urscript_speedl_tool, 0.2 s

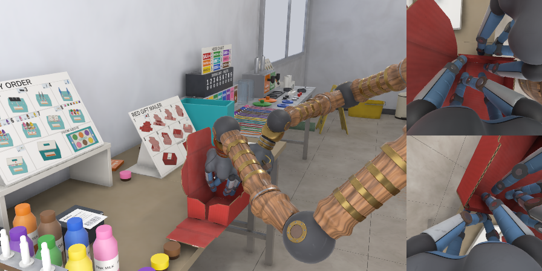R 132 575 1248, -45 89 -4, -69 -33 64, 0, tips 0 29 157, 32 5 190, -1 35 189, -32 4 190. L 71 538 1224, 1 84 55, 92 -21 32, 0, tips 0 -27 161, 36 -3 190, -1 -35 190, -32 -3 190. Base. Camera 1377, 0 29 96, 100 0 0

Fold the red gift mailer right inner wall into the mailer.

speedl(in_tool([0.000, 0.000, 0.000, 0.00, 0.00, 0.00]), a=5) # right
rq_move(255) # right
set_thumb([0.000, 0.008, -0.008]) # right
set_index([0.000, 0.000, 0.000]) # right
set_middle([0.000, 0.000, 0.000]) # right
set_ring([0.000, 0.000, 0.000]) # right
speedl(in_tool([0.000, 0.000, 0.000, 0.00, 0.00, 0.00]), a=5) # left
rq_move(255) # left
set_thumb([0.000, 0.000, 0.000]) # left
set_index([-0.007, -0.007, -0.005]) # left
set_middle([0.000, 0.000, 0.000]) # left
set_ring([0.000, 0.000, 0.000]) # left
set_base([0.000, 0.000, 0.00])
